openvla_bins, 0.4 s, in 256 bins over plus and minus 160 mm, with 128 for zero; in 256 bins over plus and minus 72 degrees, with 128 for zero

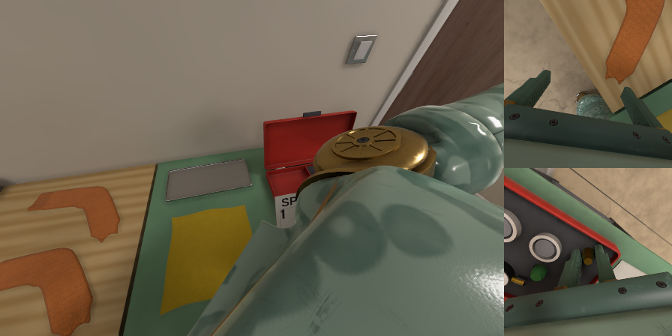R 424 72 644, 0 67 74, 85 40 -36, 22. L -464 341 246, -22 54 81, 54 -62 56, 110. Base. Head -57 48. Camera 1360, 0 -67 -74

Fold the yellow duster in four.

127 116 116 128 128 128 51 140 124 136 128 130 130 248 128 128 128 128 128
